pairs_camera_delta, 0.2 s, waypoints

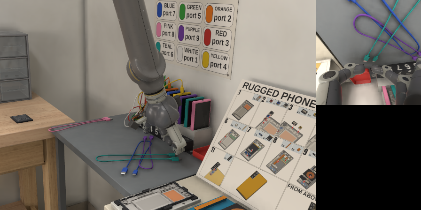R 46 125 1076, 28 82 50, -43 -36 83, 15, tips 0 -20 158, 30 125 157, 0 18 160, -30 124 157. Base. Camera 473, 4 -96 -29

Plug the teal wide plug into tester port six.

position x=+0 y=+8 z=+2 rotation rx=+0.7 ry=-1.1 rz=-1.4 grip=+1 thumb thumb_x=+0 thumb_y=+0 thumb_z=+0 index index_x=+0 index_y=-1 index_z=+1 middle middle_x=+0 middle_y=+0 middle_z=+0
